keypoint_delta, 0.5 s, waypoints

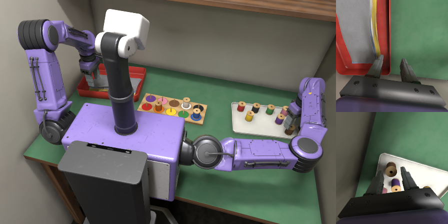R 567 834 762, 0 100 0, -94 0 -33, 48. L -342 771 975, 1 100 0, -31 0 -95, 48. Base. Camera 1699, 1 71 70, 100 -2 0

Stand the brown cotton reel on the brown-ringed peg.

R503533499501499502501500502 L500500500
